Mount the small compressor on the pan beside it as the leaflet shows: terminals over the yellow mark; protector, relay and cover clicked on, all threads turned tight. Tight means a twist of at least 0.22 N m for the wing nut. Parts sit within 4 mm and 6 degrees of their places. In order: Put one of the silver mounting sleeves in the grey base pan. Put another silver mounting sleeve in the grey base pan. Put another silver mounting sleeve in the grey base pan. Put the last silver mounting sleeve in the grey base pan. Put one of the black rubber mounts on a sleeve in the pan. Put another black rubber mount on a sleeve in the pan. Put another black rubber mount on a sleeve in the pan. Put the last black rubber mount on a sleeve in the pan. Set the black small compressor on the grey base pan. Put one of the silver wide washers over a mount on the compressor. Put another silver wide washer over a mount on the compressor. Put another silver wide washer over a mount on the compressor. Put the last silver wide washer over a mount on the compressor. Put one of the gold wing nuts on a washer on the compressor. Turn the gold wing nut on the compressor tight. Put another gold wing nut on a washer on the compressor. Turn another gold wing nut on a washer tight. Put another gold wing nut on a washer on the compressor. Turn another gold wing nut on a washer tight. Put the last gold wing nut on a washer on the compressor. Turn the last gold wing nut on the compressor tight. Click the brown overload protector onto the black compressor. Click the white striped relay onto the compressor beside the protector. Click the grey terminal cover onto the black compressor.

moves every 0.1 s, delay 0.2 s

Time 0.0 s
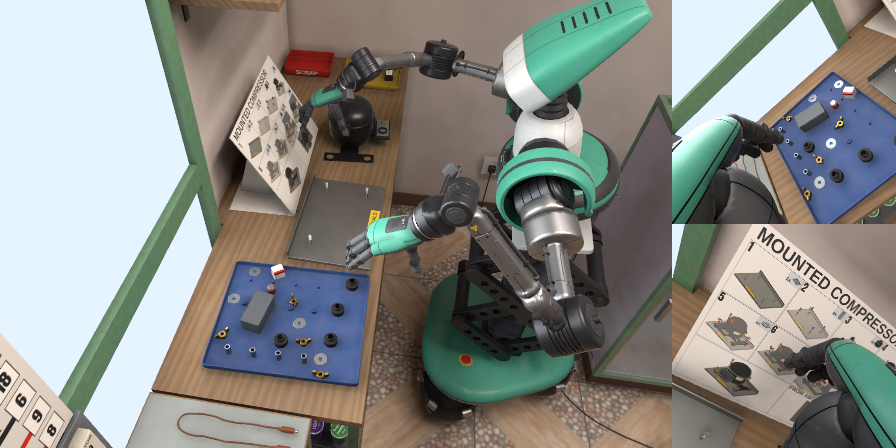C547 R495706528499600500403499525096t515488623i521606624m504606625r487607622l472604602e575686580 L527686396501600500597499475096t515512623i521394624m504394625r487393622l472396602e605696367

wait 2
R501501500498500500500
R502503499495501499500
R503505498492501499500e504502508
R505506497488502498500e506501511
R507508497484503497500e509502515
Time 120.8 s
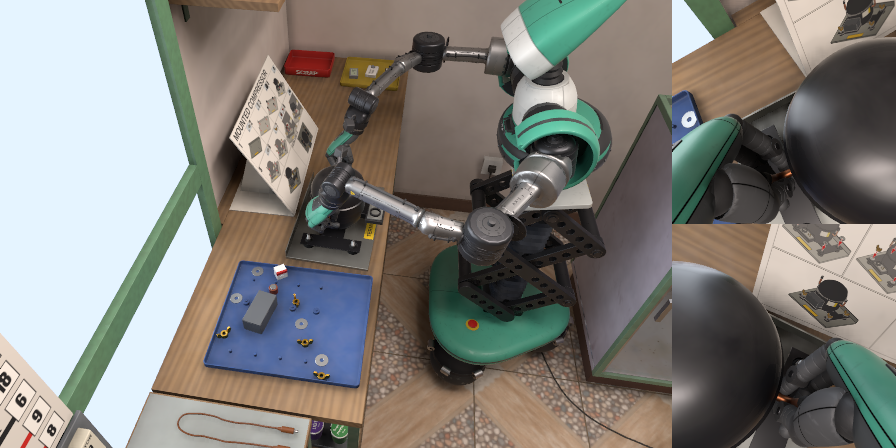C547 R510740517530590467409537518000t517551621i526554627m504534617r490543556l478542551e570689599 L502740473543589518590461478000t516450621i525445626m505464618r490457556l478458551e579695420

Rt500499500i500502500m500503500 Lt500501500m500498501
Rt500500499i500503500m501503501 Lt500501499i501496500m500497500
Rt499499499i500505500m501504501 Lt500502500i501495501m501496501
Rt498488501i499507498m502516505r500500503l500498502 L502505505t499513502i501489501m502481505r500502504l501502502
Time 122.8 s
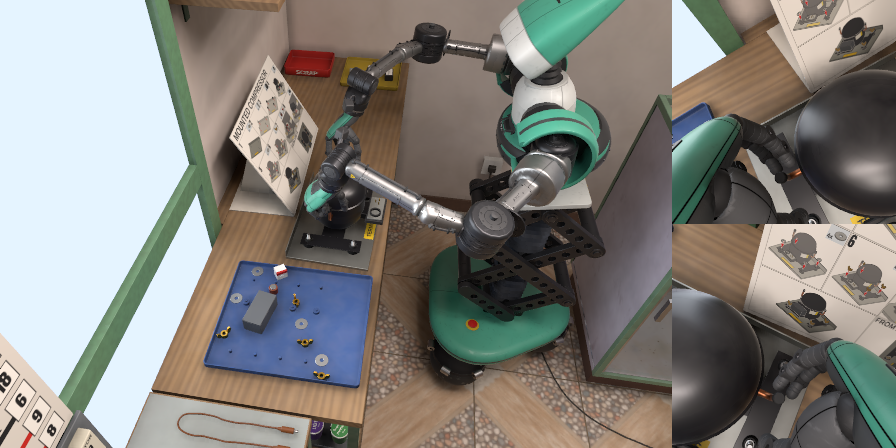C547 R511726521531590468409538519041t515519624i524574625m506574625r490541566l479539560e570683600 L502725472542589516590462477039t515481624i524426625m507426625r490460566l479461560e578691421

R506476520510498511500 L499478479495502514500
R506485515508499508500 L499486483496501511500
R503492508 L499492491
hold
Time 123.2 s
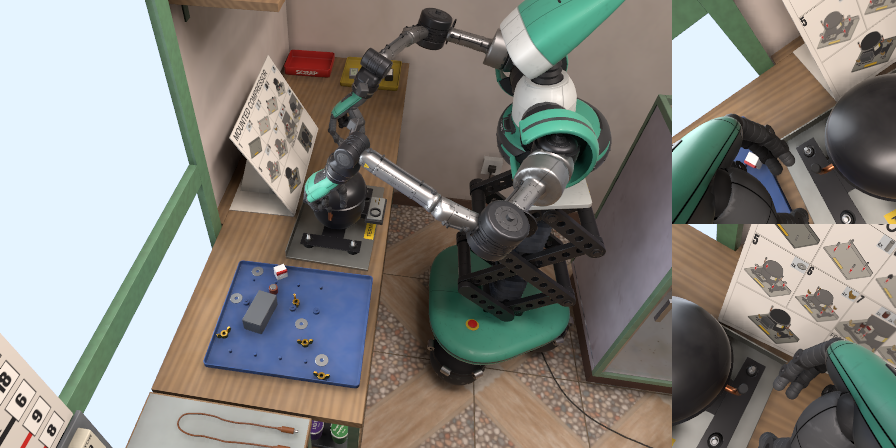C547 R513715529518596481405522520040t515519624i524574625m506574625r490541566l479539560e573675605 L501715464526596509595477477040t515481624i524426625m507426625r490460566l479461560e582687417

L500500500500500500500
hold
hold
hold
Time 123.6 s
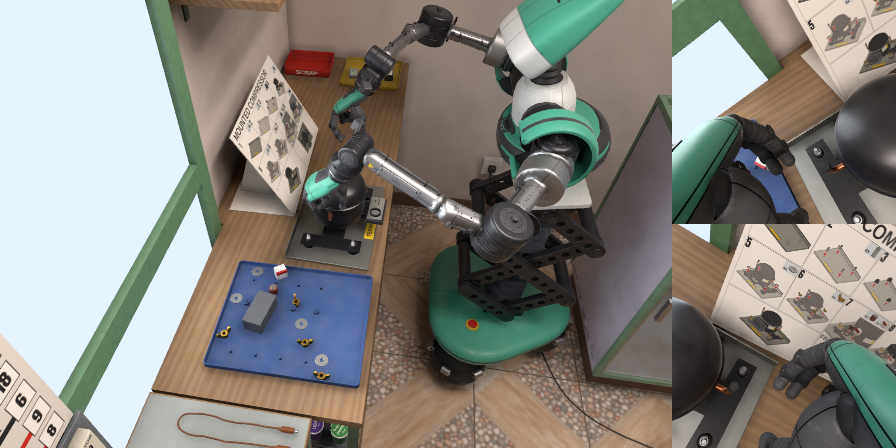C547 R513714530517597483404521521040t515519624i524574625m506574625r490541566l479539560e574673606 L500714463523597508595479477040t515481624i524426625m507426625r490460566l479461560e584687415

hold
R490500502
R481500503
R475500504
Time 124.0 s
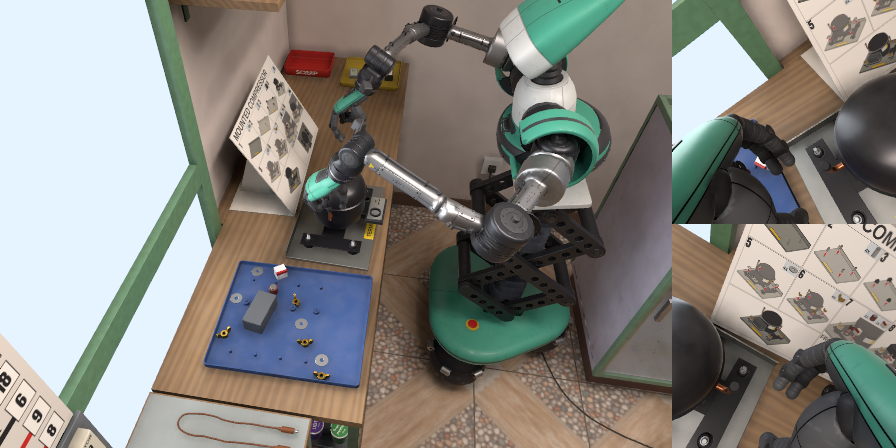C547 R513714530517597483404521521040t515519624i524574625m506574625r490541566l479539560e573673606 L500714463523597508595480477040t515481624i524426625m507426625r490460566l479461560e584687415

R477500503
R485500502
hold
R500499500501500501500
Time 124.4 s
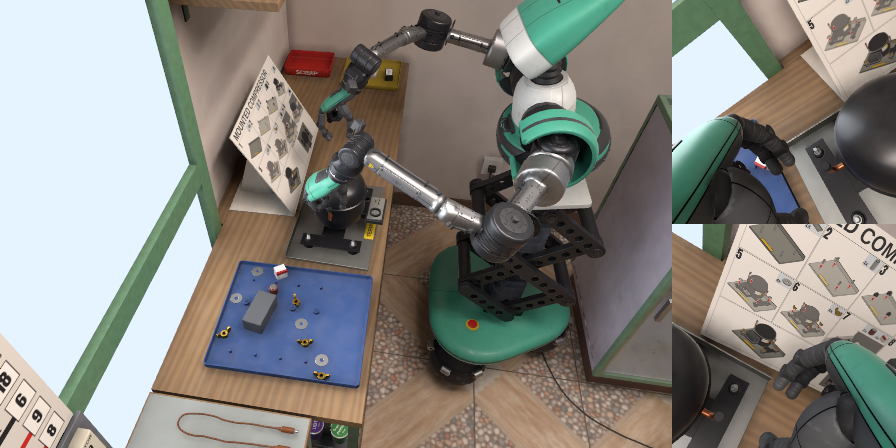C547 R503714532518597483405521521040t515519624i524574625m506574625r490541566l479539560e572674602 L500714463523597508595479477040t515481624i524426625m507426625r490460566l479461560e584687415

hold
hold
hold
hold
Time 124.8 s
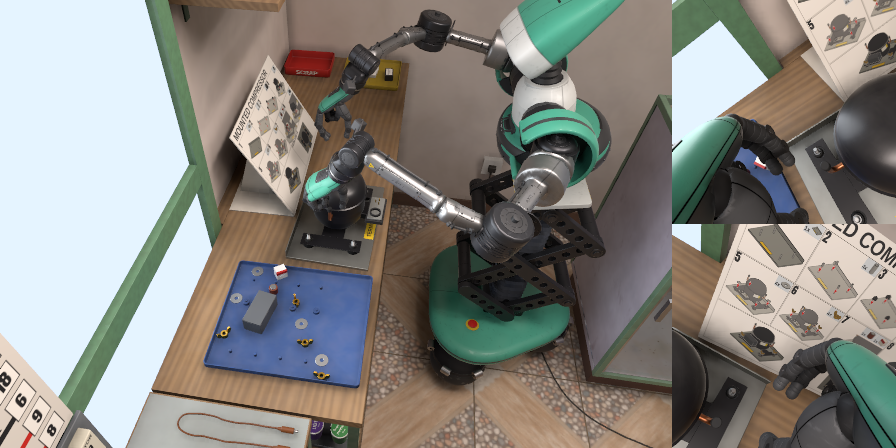C547 R503714532517597483404520521040t515519624i524574625m506574625r490541566l479539560e572674601 L500714463523597508595480477040t515481624i524426625m507426625r490460566l479461560e584687415

B500503500
B501510500
B502519500
B503527500
B503535500
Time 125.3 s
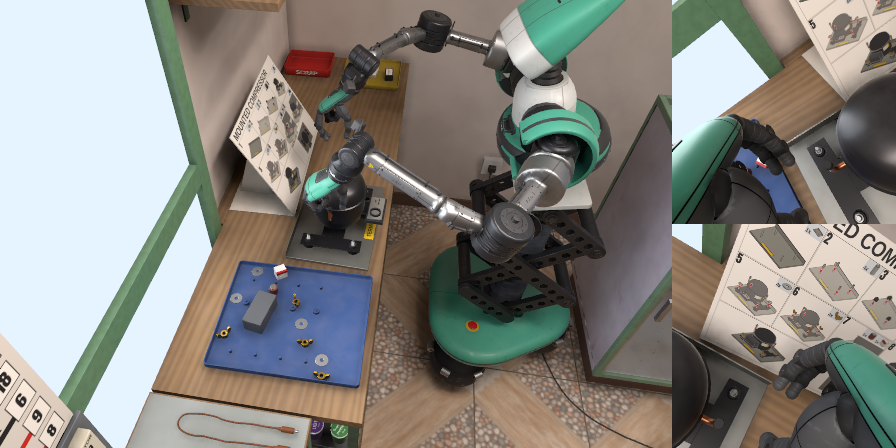C547 R503714530517597483404520521040t515519624i524574625m506574625r490541566l479539560e572674600 L500713461523597508595480477040t515481624i524426625m507426625r490460566l479461560e584687414

B503542500
B504548500
B505554500
R500500499 B505559500
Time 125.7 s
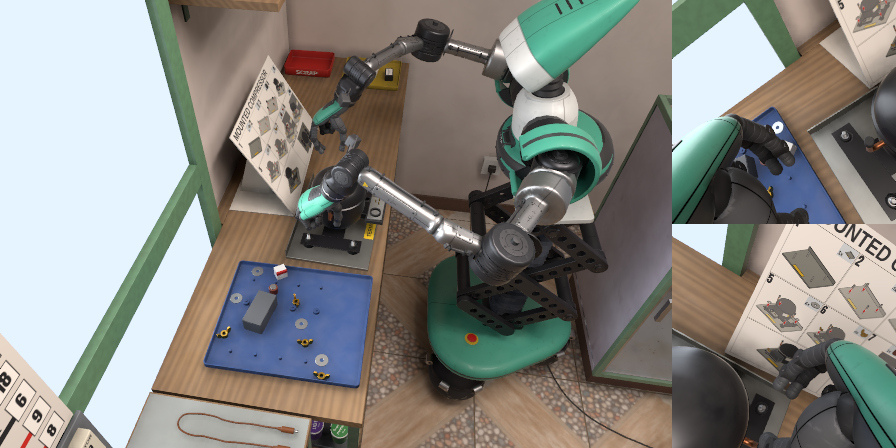C547 R499714515517597483404520521040t515519624i524574625m506574625r490541566l479539560e569674587 L497714446523597508595479477040t515481624i524426625m507426625r490460566l479461560e581687401

B505563500
B505565500
B506568500
B506569500
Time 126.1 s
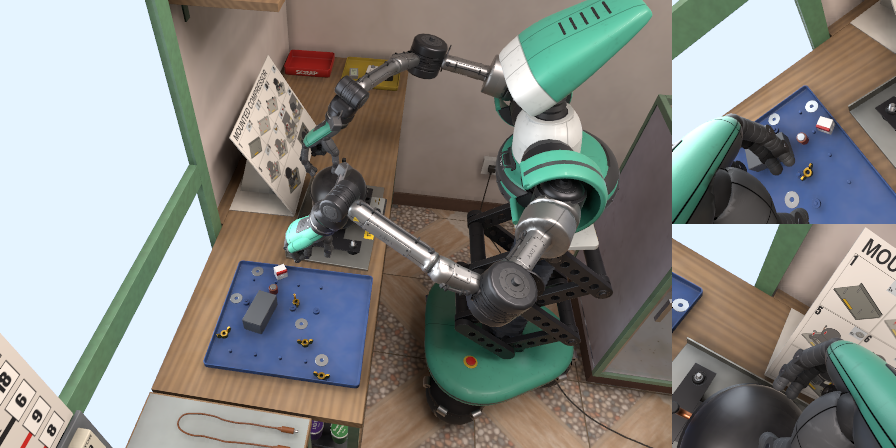C547 R495714495517597483404520521040t515519624i524574625m506574625r490541566l479539560e564674564 L492714426523597508595479477040t515481624i524426625m507426625r490460566l479461560e576687378

B506569500
B506567500
B506565500
B505562500
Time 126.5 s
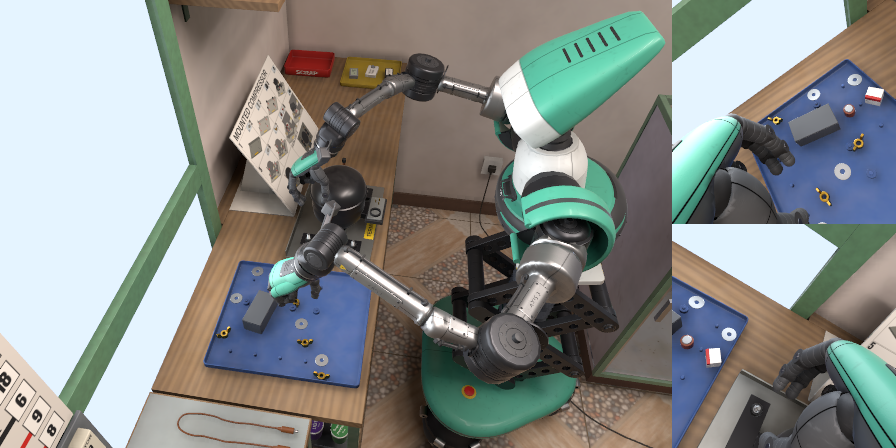C547 R488714464517597484404520521040t515519624i524574625m506574625r490541566l479539560e558674538 L485714396523597508595479477040t515481624i524426625m507426625r490460566l479461560e570687352

B504558500
B504553501
B504548501
L500499502 B504541500
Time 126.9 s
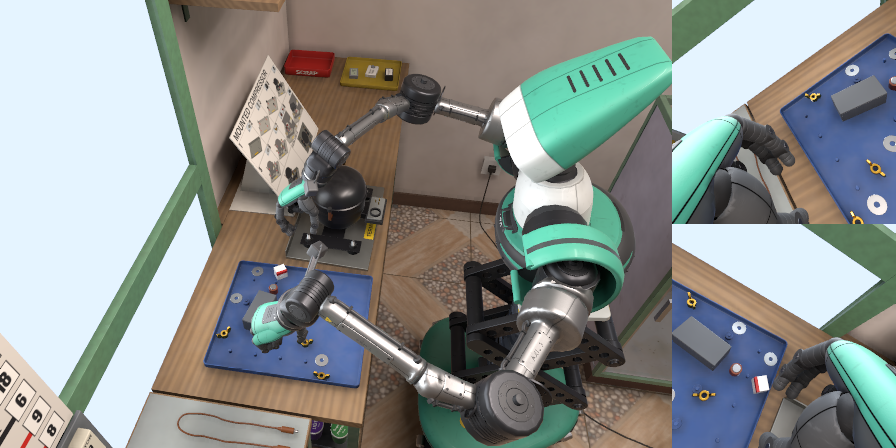C547 R483714440517597484404520521040t515519624i524574625m506574625r490541566l479539560e552674513 L480714372523597509595479477040t515481624i524426625m507426625r490460566l479461560e565687327

B503534499
B502526500
B501518500
B501509500
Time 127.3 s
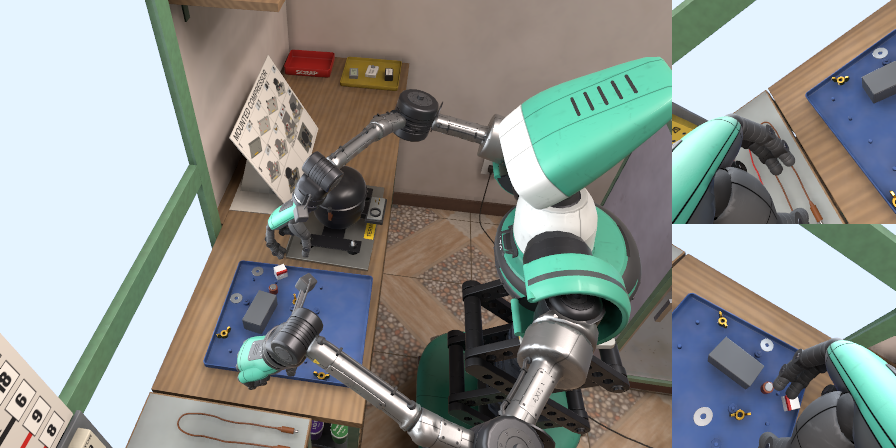C547 R479714425517597484404520521040t515519624i524574625m506574625r490541566l479539560e548674496 L476714356523597509595479477040t515481624i524426625m507426625r490460566l479461560e561687310

hold
hold
hold
hold
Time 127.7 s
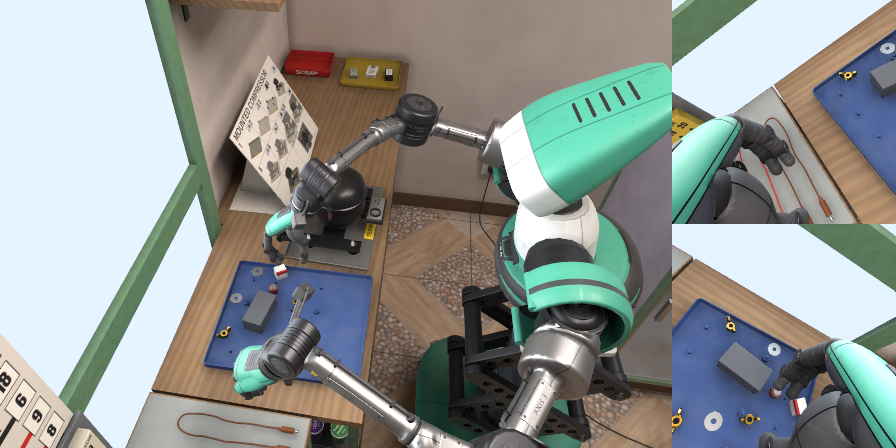C547 R478714422517597484404520521040t515519624i524574625m506574625r490541566l479539560e547674491 L476714353523597509595480477040t515481624i524426625m507426625r490460566l479461560e560687306

hold
hold
hold
hold
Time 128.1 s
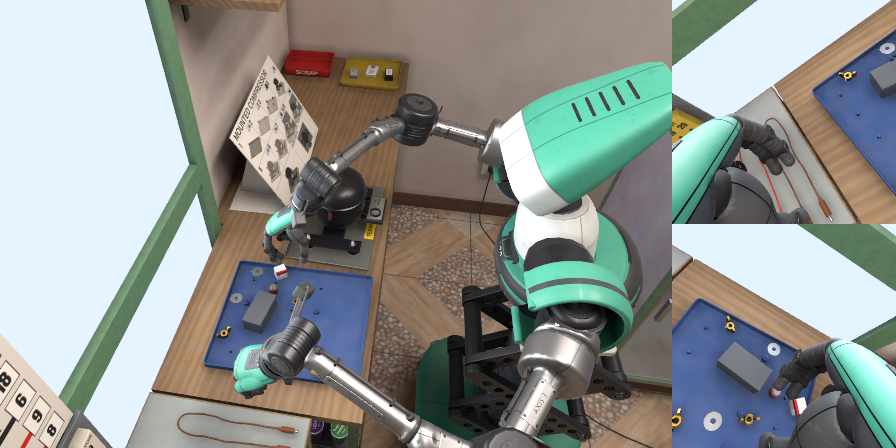C547 R478714422517597484404520521040t515519624i524574625m506574625r490541566l479539560e547674492 L476714353523597508595480477040t515481624i524426625m507426625r490460566l479461560e560687306

Rt500499501i500502501m500499499
Rt499492502i498511502m499488493
Rt500481501i496521501m499475477
Rt500474499i495526498m500471459
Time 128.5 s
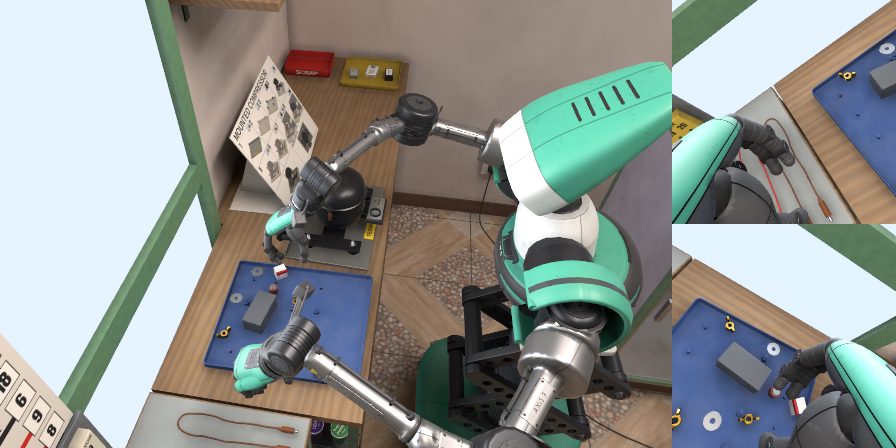C547 R478714422517597484404520521041t515518625i524576626m506573625r490541566l479539560e547674492 L476714353523597508595480477040t515481624i524426625m507426625r490460566l479461560e560687306

Rt501476497i494520496m501482461
Ri495511497
Rm501500489
Rm500500495
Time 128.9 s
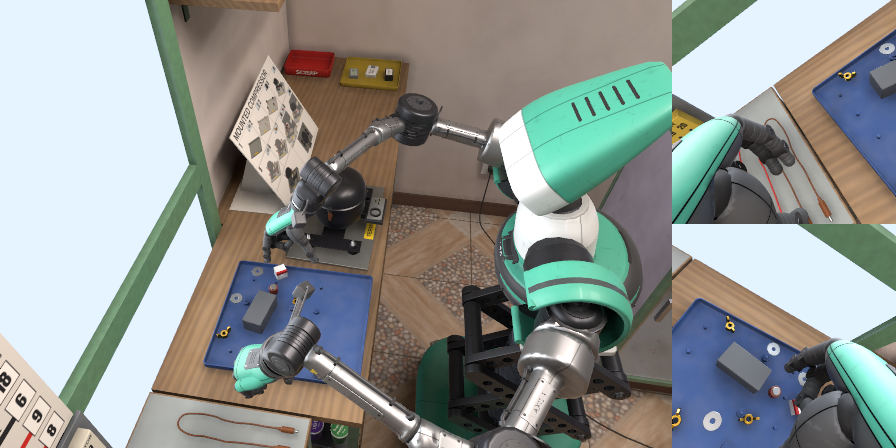C547 R478714422517597484404520521067t515491624i517603625m506543582r490541566l479539560e547674492 L476714353523597508595479477040t515481624i524426625m507426625r490460566l479461560e560687306

Rt500503501
R502507498501497501500t500510502i500494502
R504520495502493503500t500512501i500489501
R506533492503489504500t500511500i500488501
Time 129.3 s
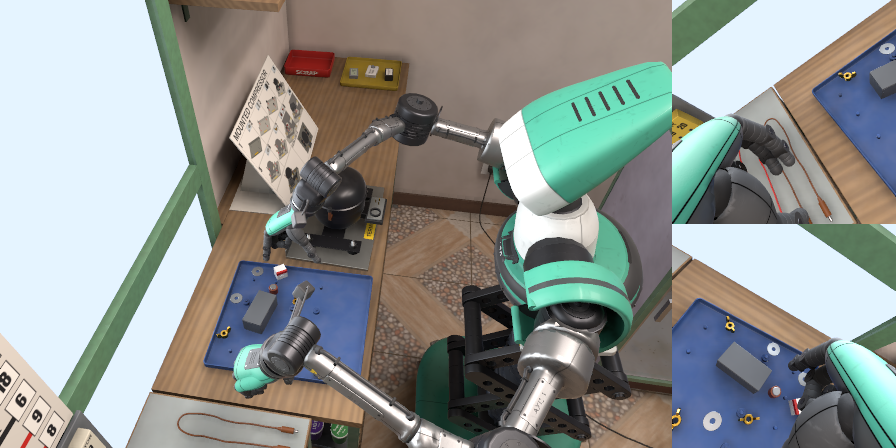C547 R478714422517597484404520521072t515488623i515606624m506543575r490541566l479539560e547674492 L476714353523597508595480477040t515481624i524426625m507426625r490460566l479461560e560687306

R507540490504486506500t500509498i500488497
R508543489504485507500t500509492i500489489e499516505
R508544488504484507500t500509490i500492491e500516505
R508544489503484506500t499503494i499496492e500517504
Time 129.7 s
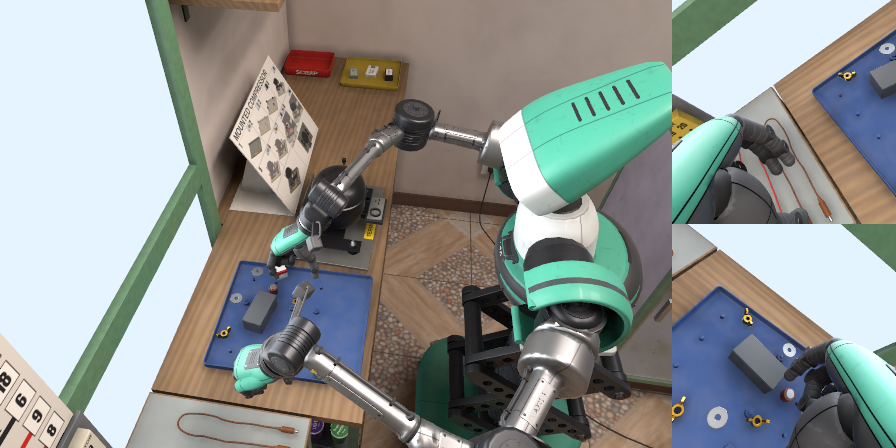C547 R481728419513599491401513506048t516504624i515589624m506543575r490541566l479539560e547679493 L476714353523597508595479477040t515481624i524426625m507426625r490460566l479461560e560687306

R508544489503484506500t499503493i500497494e500519503
R508541491503486507500t499503499i500497499m500500499e500517502
R507537492502488506500t500511497i501491499m501500497r500500497l500500498e500516501
R505526494501491504500t500502499i500498499m501500500r500499500l501500500
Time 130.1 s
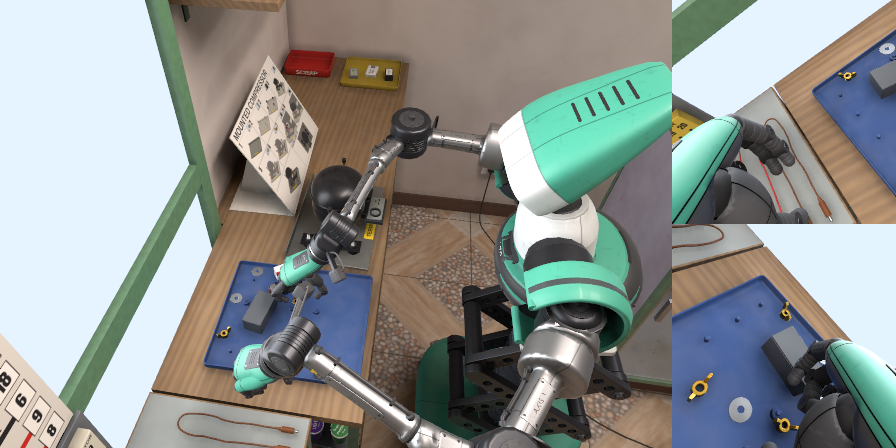C547 R483746415505600498401505484037t515511614i515581613m506543575r490541566l479539560e547686495 L476714353523597508595480477040t515481624i524426625m507426625r490460566l479461560e560687306

R502512497t501506498i501494497m500500498r500500498l500500498
R501502499500499501500t501508498i501492497m500500497r500500497l501500497
Rt500498500i500502500m500500501r500500501l500500501
Rt500494498i499507500l500500502
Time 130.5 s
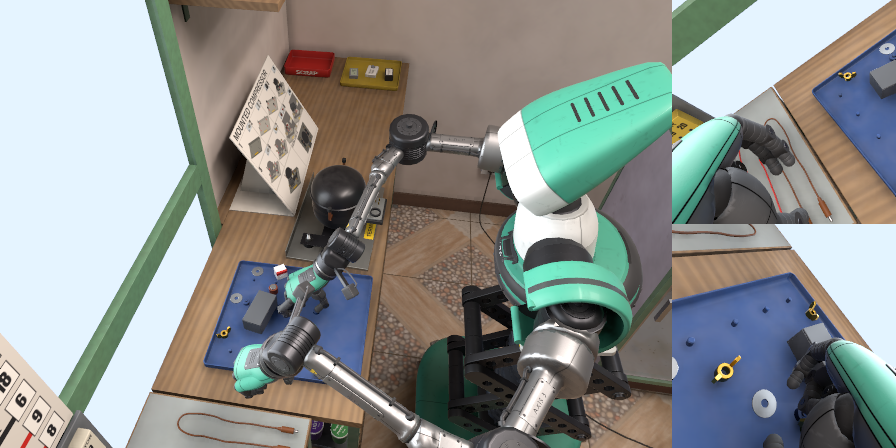C547 R485755413500600500403500474027t515517612i516575611m506543573r490540565l479539558e547691495 L476714353523597508595480477040t515481624i524426625m507426625r490460566l479461560e560687306

Rm500500503r500500502l500500502
R499501500t500499495i500501496r500500501l500500501
R495507497t501504496i501497497
R493513495i501496498
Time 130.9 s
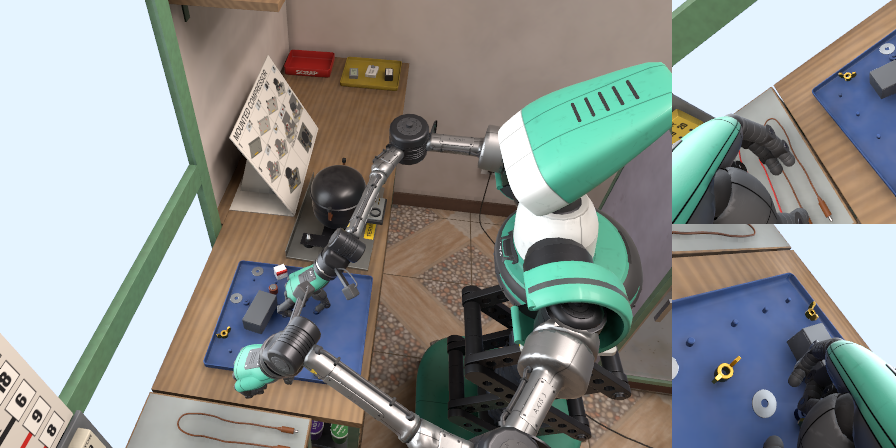C547 R485755413500600500403500474033t515514610i515580611m506543574r490540566l479539559e547691495 L476714353523597508595480477040t515481624i524426625m507426625r490460566l479461560e560687306

R494517495t500501500i500500499
R497517497t500500499i500499500
R499515499t500501500i500499500
R500512500
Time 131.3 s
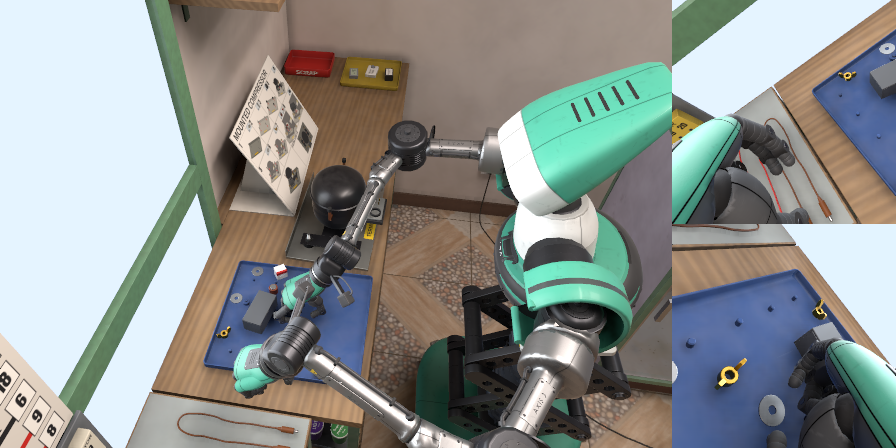C547 R482760411501600500403500474028t516518607i516576608m506543574r490540566l479539560e546694492 L476714353523597508595479477040t515481624i524426625m507426625r490460566l479461560e560687306

Rt500501500
R501502500
hold
hold
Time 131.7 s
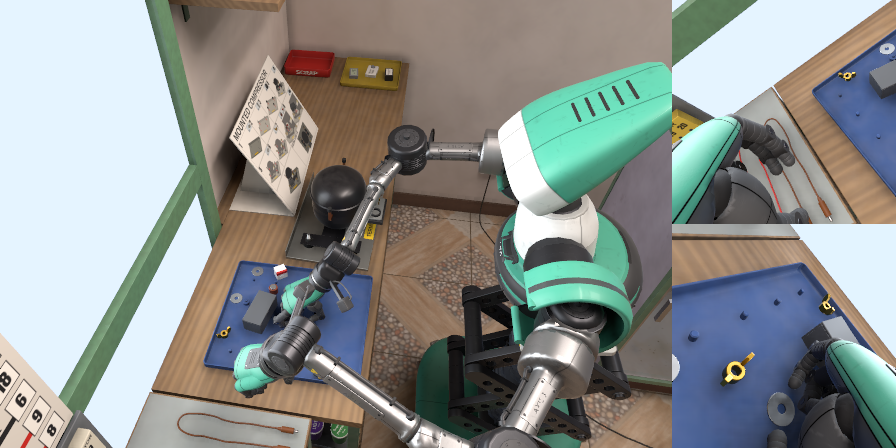C547 R482763411500600500403500475026t516519607i516575607m506543574r490540566l479539560e546696491 L476714353523597508595480477040t515481624i524426625m507426625r490460566l479461560e560687306

R501501500t501503500i501496501
Rt501504500i501495501
R501500500
Rt500503500i500495500
R501501500i500495500
Ri500495500
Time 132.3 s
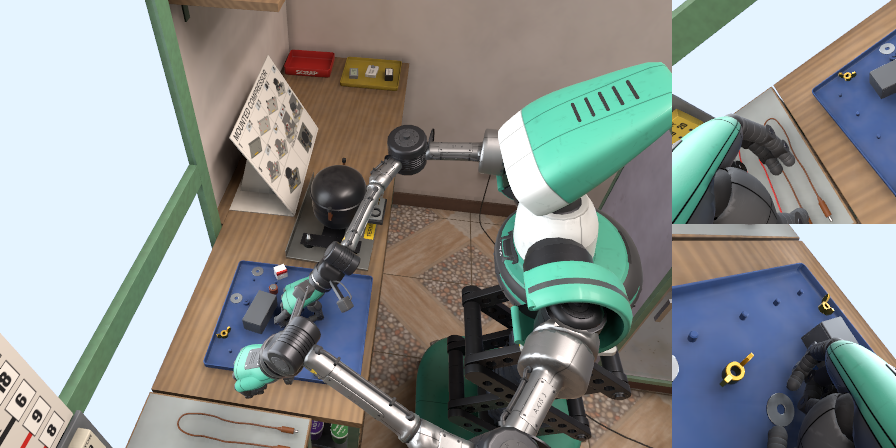C547 R482763411500600500403500475021t517522607i517572608m506543574r490540566l479539560e546696491 L476714353523597508595479477040t515481624i524426625m507426625r490460566l479461560e560687306

Rt501503500i501495500
Ri501495500
Rt501504500i501495500
Ri500498500
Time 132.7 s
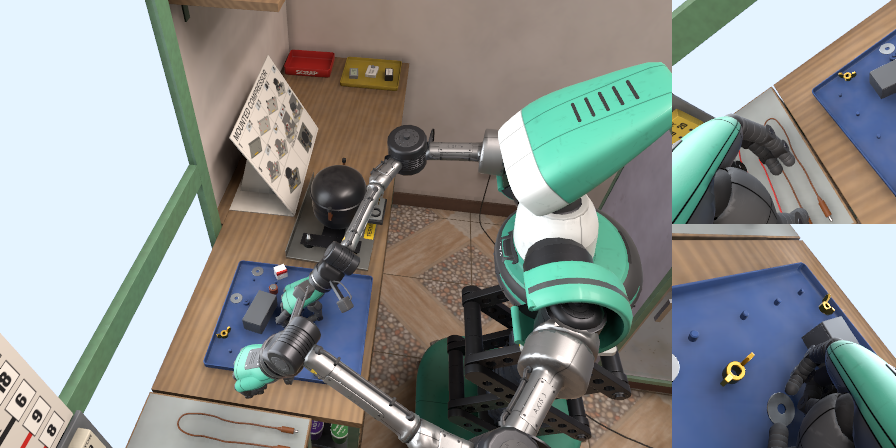C547 R482763411500600500403500474016t517524607i517567608m506543574r490540566l479539560e546696491 L476714353523597508595480477040t515481624i524426625m507426625r490460566l479461560e560687306

Rt500501499i500498499l500500499
R501499500t500503498i501496498m500500497r500500497l500500497
R501495500l501500497
R500486503t500504499i501495499m500500497
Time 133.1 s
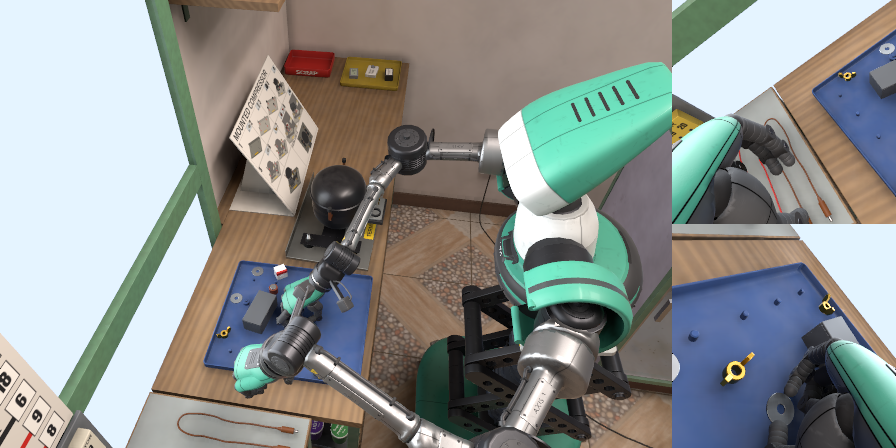C547 R482763411500600500403500474013t518526607i518565608m506543574r490540566l479539560e546696491 L476714353523597508595480477040t515481624i524426625m507426625r490460566l479461560e560687306

R500474508500499500500m500500497r500500497l501501498e502484510
R501464517500497500500m500500497l500500498e504478519
R503458526500496500500m500500497r500500497l500500498e508476528
R504456533500495500500m500500497r500500497l500500498
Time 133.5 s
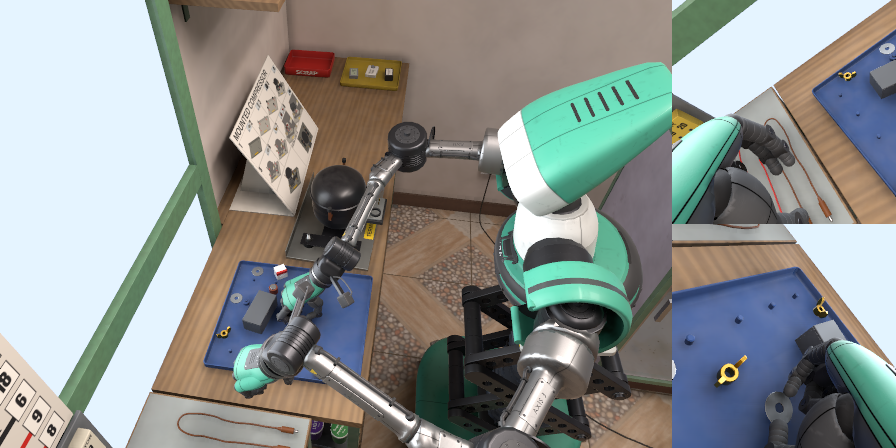C547 R482759412500600500403500474012t518527607i518565608m506543571r491540563l479539557e546694493 L476714353523597508595479477040t515481624i524426625m507426625r490460566l479461560e560687306

R504454535500495500500
R504455535500494500500t500503498m500500497r499501498l500501498
R504455534500495499500
R504455535500495499500e519483528
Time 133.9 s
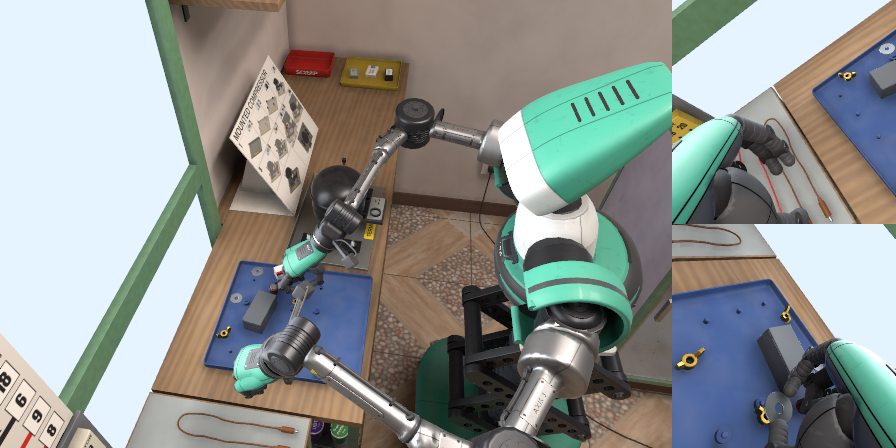C547 R483741424499600500405499468012t518527607i518565608m506544567r491540559l479540554e551685506 L476714353523597508595479477040t515481624i524426625m507426625r490460566l479461560e560687306

R504457537500495499500m500501499r500501499l500501499e520483526
R505461541500494500500
R505467546500494500500
R506476550500494499500
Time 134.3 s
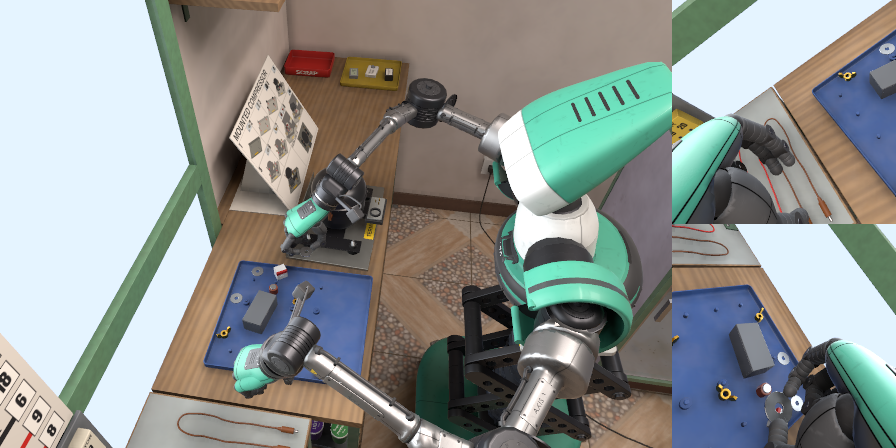C547 R485724438500600500408500461012t518527607i518565608m506544565r490541558l478541553e558678517 L476714353523597508595479477040t515481624i524426625m507426625r490460566l479461560e560687306

R506483553500494499500
R506490555500494499500e529502526
R506496556500495500500
R507498556500495500500
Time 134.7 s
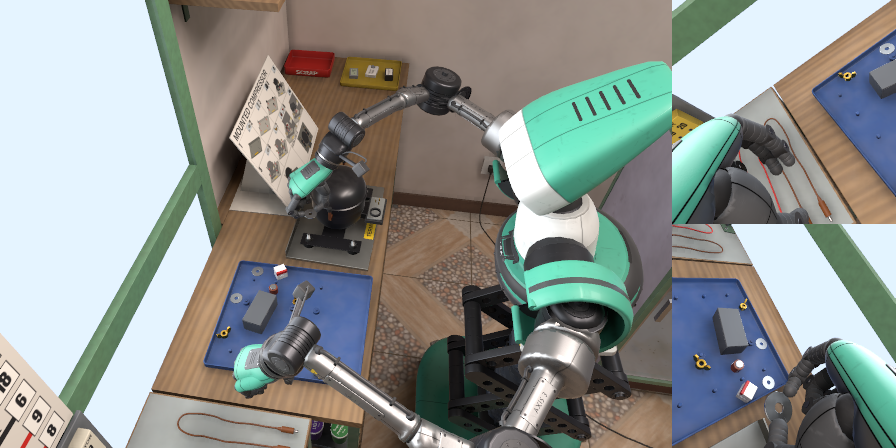C547 R487713457500600500411500454013t518527607i518565608m506544564r490541557l478541552e568678528 L476714353523597508595479477040t515481624i524426625m507426625r490460566l479461560e560687306

R507500556500495500500
R507500556500495500500
R507501556500495499500
R507503556501495499500
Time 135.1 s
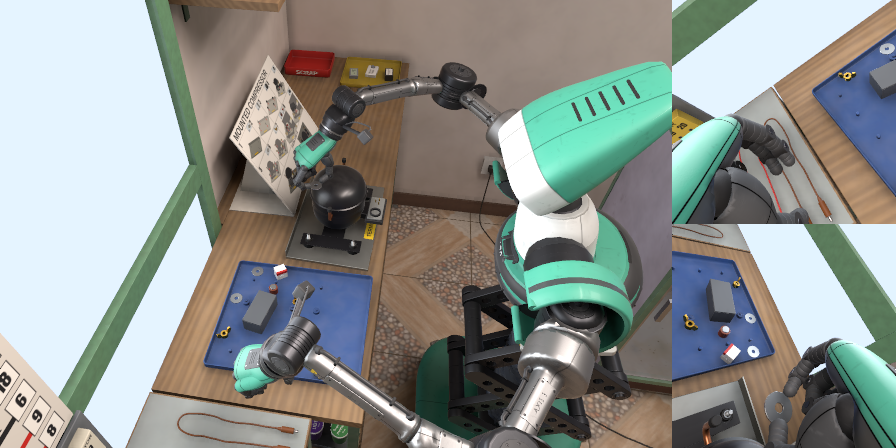C547 R490712480499600499415499447013t518527607i518565608m506544564r490541557l478541552e580681538 L476714353523597508595480477040t515481624i524426625m507426625r490460566l479461560e560687306

R507507555501494500500e520502509
R506515552500494500500e516504507
R506524548500494500500
R505536540500494499500
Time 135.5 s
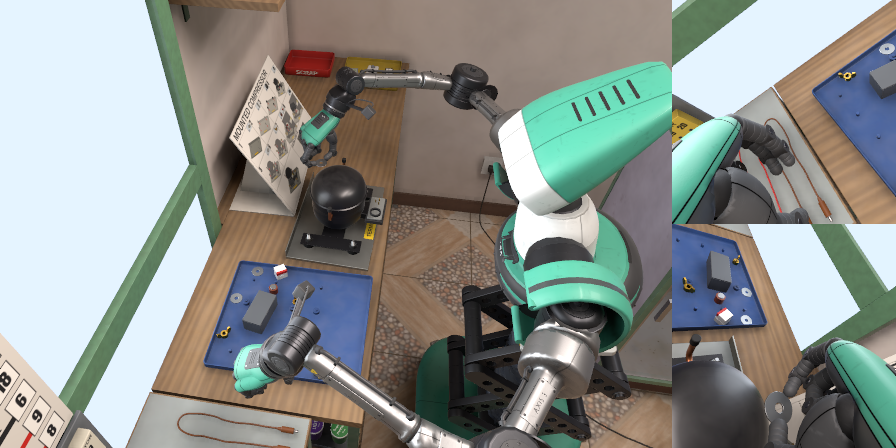C547 R492714502500600500419500441013t518527607i518565608m506544564r490541557l478541552e589683542 L476714353523597508595480477040t515481624i524426625m507426625r490460566l479461560e560687306

R504543533500494500500
R504549527501495500500
R504551523501495500500
R503548519500496500500
